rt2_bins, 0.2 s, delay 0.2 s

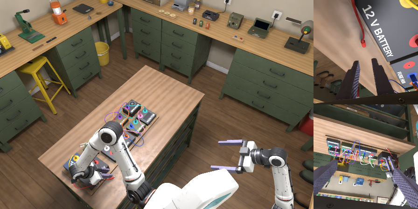R 382 20 381, -15 78 -61, -98 -19 0, 128. L 73 495 95, 48 -17 -86, 33 94 1, 28. Base. Camera -173 -2 1325, 52 36 -77, 58 -82 1

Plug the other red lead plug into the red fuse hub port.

0 128 128 128 128 128 128 0 128 128 108 128 130 129 211 128 128 128
